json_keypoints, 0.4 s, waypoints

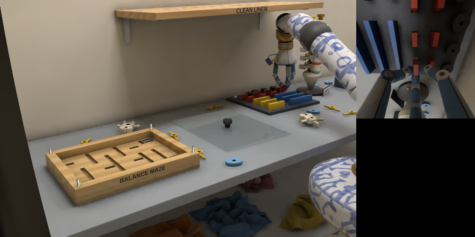R 626 -234 54, 0 -8 -100, 84 -54 4, 6, tips 0 -11 146, 10 7 146, -8 4 146. Base. Camera -435 969 433, 80 -51 -32, -54 -84 -3
{"arm": {"points": [625.7, -224.3, 173.2, 614.7, -227.4, 53.0, 636.3, -241.3, 54.2], "thumb": [0.0, -11.4, 146.0], "index": [10.4, 6.7, 145.9], "middle": [-7.5, 4.4, 145.7]}, "base": [0.0, 0.0, 0.000]}

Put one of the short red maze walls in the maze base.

{"arm": {"points": [630.0, -175.8, 167.0, 617.8, -219.7, 55.5, 634.6, -229.8, 59.5], "thumb": [0.0, -2.0, 141.3], "index": [-1.1, -2.7, 138.5], "middle": [3.7, -1.8, 138.7]}}
